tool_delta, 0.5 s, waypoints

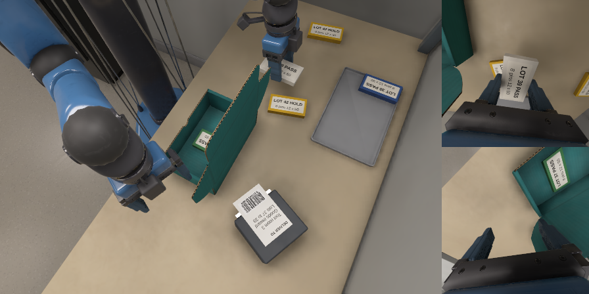R -149 512 124, 12 99 -7, 80 -6 60, 94. L 121 575 458, 15 98 -10, 53 0 85, 56. Base. Camera 679, -6 92 38, 100 7 0

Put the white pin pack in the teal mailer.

R500500500 L574409480500501498488 B500500500
